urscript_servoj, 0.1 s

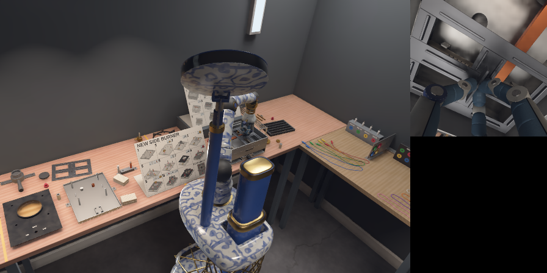R joints 34 48 -36 69 26 73 -70, 387 -456 104, -4 1 -100, 100 2 -4, 1, tips 0 -11 147, 6 4 146, -6 4 146. Torso joints 510. Base. Camera -820 757 1202, 67 -49 -57, -54 -84 8
servoj([0.5926, 0.8300, -0.6354, 1.2060, 0.4485, 1.2773, -1.2236])
rq_move(254)
set_thumb([0.000, -0.011, 0.147])
set_index([0.006, 0.004, 0.146])
set_middle([-0.006, 0.004, 0.146])
set_torso([0.510])
set_base([0.000, 0.000, 0.0000])

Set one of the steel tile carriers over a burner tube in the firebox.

servoj([0.5934, 0.8309, -0.6349, 1.2052, 0.4489, 1.2774, -1.2234])
rq_move(251)
set_thumb([0.000, -0.012, 0.147])
set_index([0.007, 0.005, 0.146])
set_middle([-0.007, 0.004, 0.146])
set_base([0.000, 0.000, 0.0003])
